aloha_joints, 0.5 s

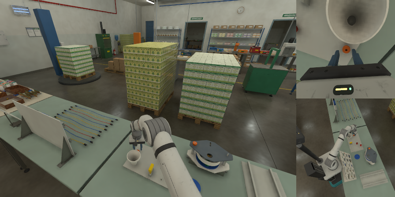R joints -30 64 67 0 49 18, 645 343 53, 0 -1 -100, -22 98 -1, 40. Torso joints 599. Base. Camera 14 165 838, 87 14 -48, 16 -99 0
[-0.531, 1.115, 1.175, -0.007, 0.856, 0.317, 0.37, 0.599, 0.000, 0.000, 0.000]

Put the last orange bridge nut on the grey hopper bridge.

[-0.535, 1.120, 1.168, -0.005, 0.856, 0.316, 0.37, 0.599, 0.000, 0.000, -0.001]
